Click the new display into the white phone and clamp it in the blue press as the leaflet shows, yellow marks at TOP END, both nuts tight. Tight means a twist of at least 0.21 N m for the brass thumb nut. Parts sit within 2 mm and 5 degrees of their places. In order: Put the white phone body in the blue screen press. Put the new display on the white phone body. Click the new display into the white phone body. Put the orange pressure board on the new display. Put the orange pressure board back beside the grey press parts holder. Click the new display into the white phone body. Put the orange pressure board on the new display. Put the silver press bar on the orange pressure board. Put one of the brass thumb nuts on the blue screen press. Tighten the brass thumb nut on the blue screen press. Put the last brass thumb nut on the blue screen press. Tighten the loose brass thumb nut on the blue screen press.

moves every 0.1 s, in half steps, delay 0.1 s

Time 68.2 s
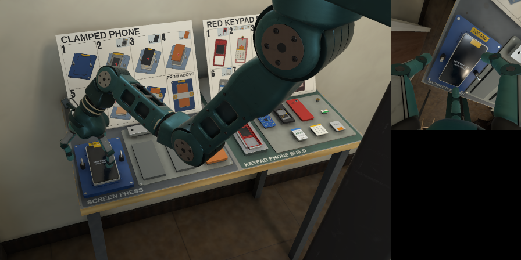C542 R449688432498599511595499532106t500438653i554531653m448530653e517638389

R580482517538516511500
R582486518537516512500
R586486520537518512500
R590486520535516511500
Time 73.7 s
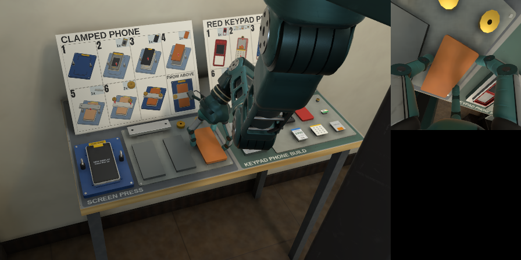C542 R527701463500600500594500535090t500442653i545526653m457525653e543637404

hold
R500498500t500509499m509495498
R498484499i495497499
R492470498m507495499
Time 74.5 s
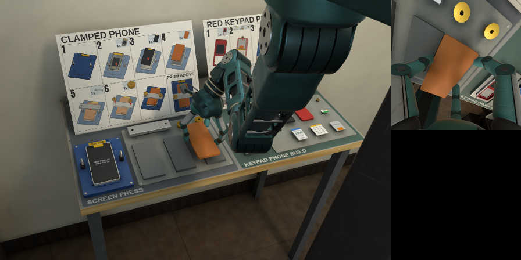C542 R517694460501600500594499535083t500443652i540523652m460523652e539638401

R391492464i496496500m505495500
R389492463i496496499m505494499
R388492465i496496499m505494499
R391492464i496495499m505494499
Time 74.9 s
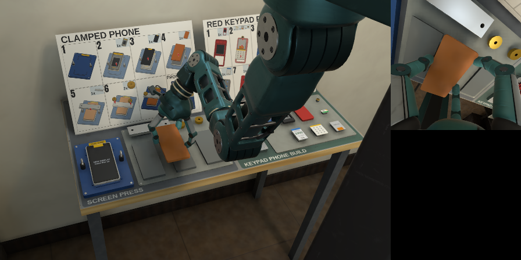C542 R494692453501600500594499535083t500443652i540523652m460523653e532639397

R391492464i497495500m505493499
R388492465i497495500m505493499
R388490465i497495500m505493499
R395492466i497495499m504493499
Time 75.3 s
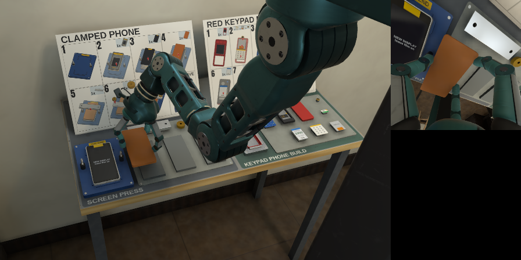C542 R471691446501600500594499535083t500443652i541523653m460523653e523637397

R404494469i497495499m504493499
R418500473i497495499m504493499
R442516480i498495500m504493499
R463530488i498495500m504493499
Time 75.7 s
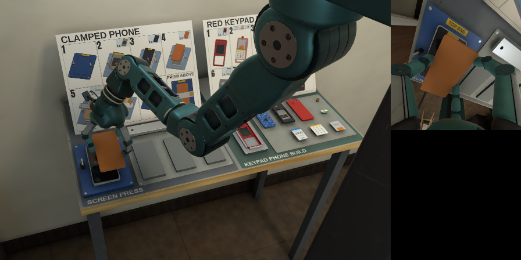C542 R454691440501600500594499535083t500443652i541523652m460523653e514634398

R482532494i498495500m504493499
R496522500i498494499m504493499
R502512501i498494499m504493499
Ri498494499m504493499
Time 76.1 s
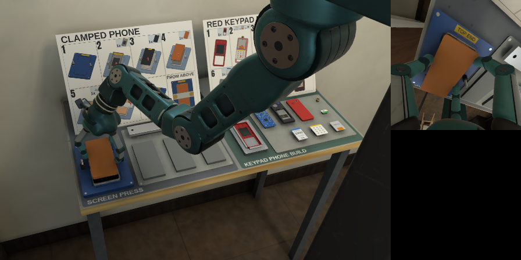C542 R452697440501600500594499535083t500443652i541523652m460523653e513633398

R500500500i498494500m504493499
Ri498494500m504493499
Ri498494500m504493499
R501506498i498494499m504493499
R504512498i498494499m504493499
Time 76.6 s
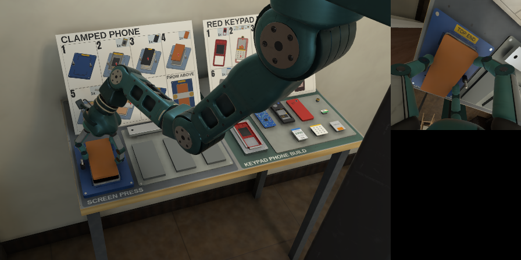C542 R452697440500600500594500535083t500443652i541523653m460523653e513634398

R504514498i498494499m504493499
R501510498i498494500m504493499
Ri498494500m504493499
Ri498494500m504493499
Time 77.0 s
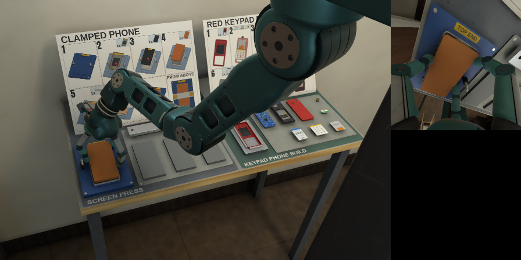C542 R452699439500600500594500535083t500443652i541524652m460523652e513634398

Ri498494499m504493499
Ri498494499m504493499
Rt500507500i499495499m503495499
Rt500502500i500499500m501498500
Rt500499500i501500500m499500500
Rt500499500i501501500m499501500
Rt500499500i502501500m498501500
Rt500498500i503502500m498501500
Rt500495500i507504500m493504500
Rt500492500i511507500m486508500
Rt500495500m489506500
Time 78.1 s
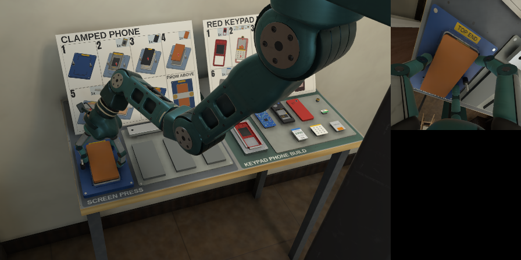C542 R452699439500600500594500535099t500436652i548528652m453527653e513634398

Rt500499500
Rt500503500
Rt500504500
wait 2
R500498500
hold
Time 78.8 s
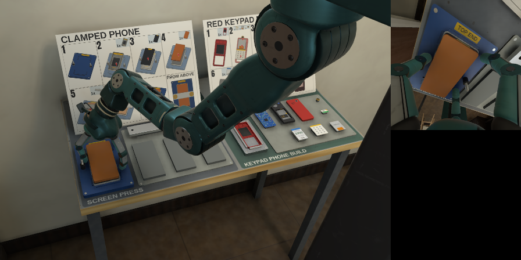C542 R452699439500600500594500535107t500438652i554531652m447531653e513634398

hold
hold
Rt500505500i495497500m504498500
hold
Rm504498500
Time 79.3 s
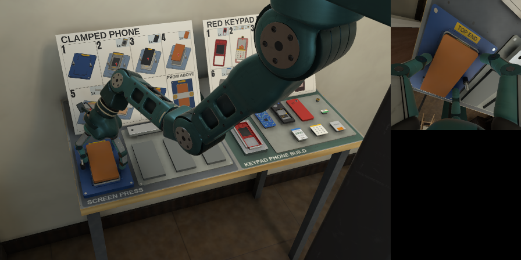C542 R452699439500600500594500535101t500441652i550529652m449530653e513634398

Rt500502500i495497500m504498500
Rt500502500i495497500m504498500
Rt500502500m504498500
Rt500503500i495497500m504498500
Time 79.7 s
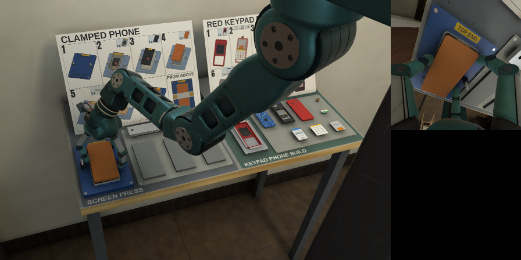C542 R452699439500600500594500535091t500443652i545526652m454527653e513634398

Rt500498500m504498500
Ri496497500m504498500
Ri500500501m504498500
Ri501501500m504498500
Rm504497500
Rm504497500
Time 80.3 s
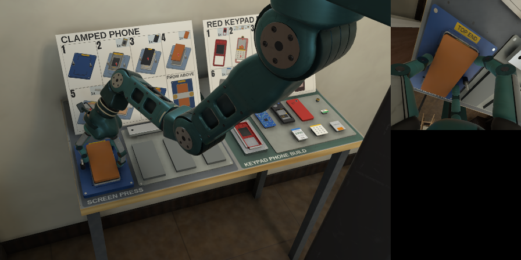C542 R452699439500600500594500535089t500441652i544525653m458524653e513634398

Rt500504501i497498500m502499500
Rt500508500i492495499m506497499
Rt500509500i490494499m508495498
R500492500
R500480500t500510499m509495498
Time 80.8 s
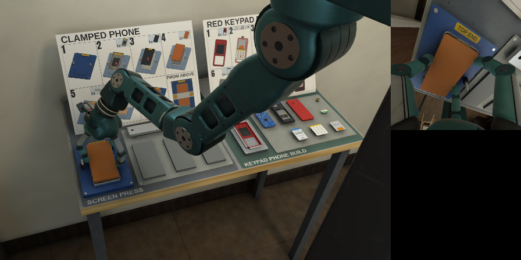C542 R452699439500600500594500535082t500442653i540523652m461523652e513634397

R503466502
R513458505i496498499m507495499
R533460510
R559474518
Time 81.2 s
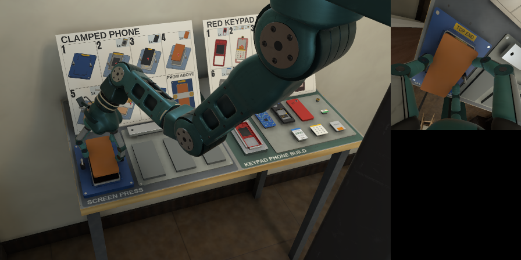C542 R453693440500600500594500535081t500442652i538522652m462522652e514634397

R582492527t500510500m506495499
R596500533m506495499
R603504535m506494499
R605506534m506494499
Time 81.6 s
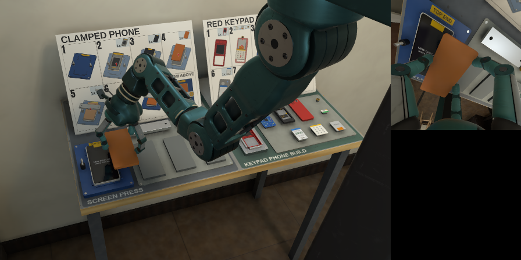C542 R471690445500600500594500535081t500442652i538522652m462522652e525638396

R605506534m506494499
R605504534m505494499
R604504536m505493499
R604506536i497497500m505493499
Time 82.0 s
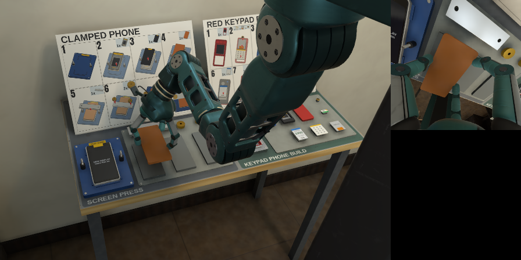C542 R493691452500600500594500535081t500442652i538522652m462522652e533639397

R601506534i497497500m505493499
R593504531i497497500m505493499
R585504529i497497500m505493499
R578504525i497497500m505493499
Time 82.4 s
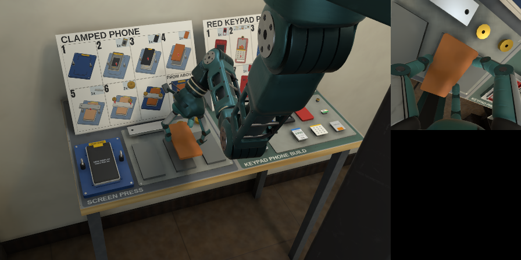C542 R513692459500600500594500535081t500442652i539522652m462522652e539638400

R567510521i497497500m505492499
R554518518i497497499m505492499
R539526513501498498500i498497499m505492499
R519530507i498497499m505492499
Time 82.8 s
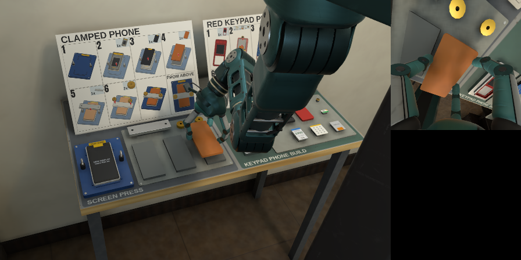C542 R526695463500600500594500535081t500442652i538522652m462522652e543637403

R506530501i498497500m505492499
R502524501i498497500m505492499
R500514500i498497500m505492499
Ri498497500m505493499
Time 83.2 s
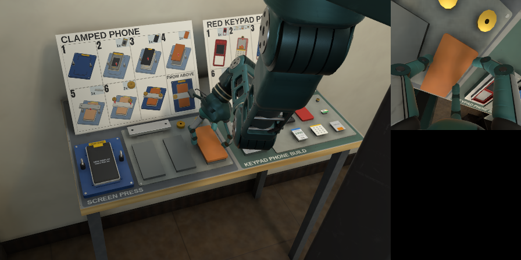C542 R528701463501600500593499536081t500442652i539522652m462522652e543637404

Ri498497500m505493499
R500500500i498497500m505493499
Ri498497499m505493499
Rt500505500i499498499m503496499
R500500500t500499500i501500500m501500500
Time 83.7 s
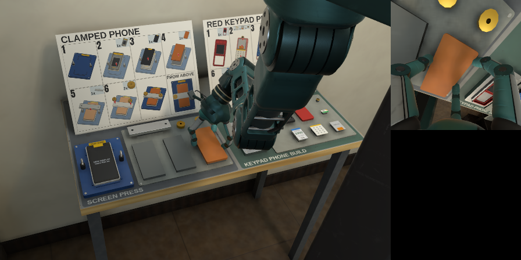C542 R528701463501600500593499536082t500441652i539522652m462522652e543637404

Rm499500500
Rt500499500i502501500m498501500
Rt500499500i502501500m498501500
Rt500498500i503502500m497502500
Rt500492500i511506500m488507500
Ri513507500m485509500
Rt500496500m489506500
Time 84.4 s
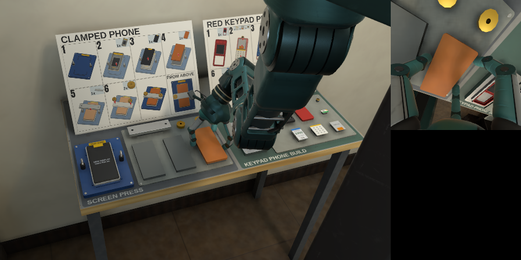C542 R528701463500600500593499536097t500435652i546526653m454526653e543637404

Rt500501500
Rt500504500
Rt500505500
hold
R500498500
R498488499
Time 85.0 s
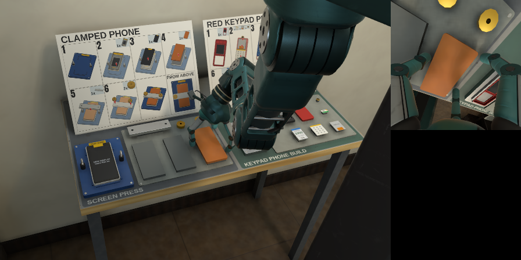C542 R528701463500600500593499536107t500437652i553531652m447531652e543637404

R497470498
R483458493506500506500
R462454485514500513500
R440458472521500519500
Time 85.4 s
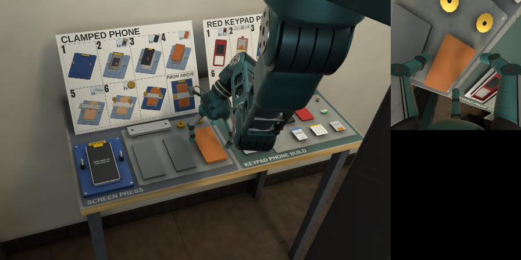C542 R526695463498600503593501536107t500438652i553531652m447531652e543639400

R423464464528500523500
R416472462530500527500
R413476463530500527500
R415476464530500527500
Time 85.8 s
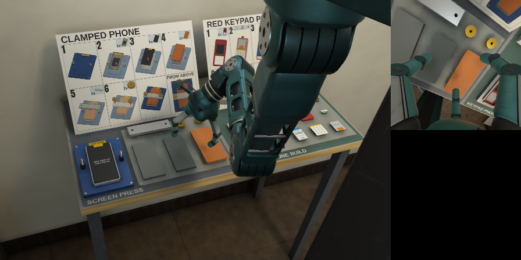C542 R512688457484597520593508537107t500438652i553531652m446531652e542643387

R416476462530500527500
R413476463529500526500
R406478459527500525500
R399484459519500516500
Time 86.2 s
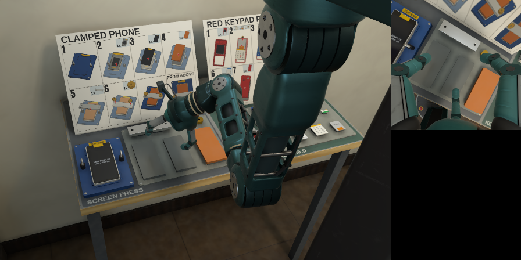C542 R493683451468586540591516539107t500438652i553531652m446531652e542645371

R393494458504500505500
R392502462488500493500
R401512467476500481500
R412518472469500475500
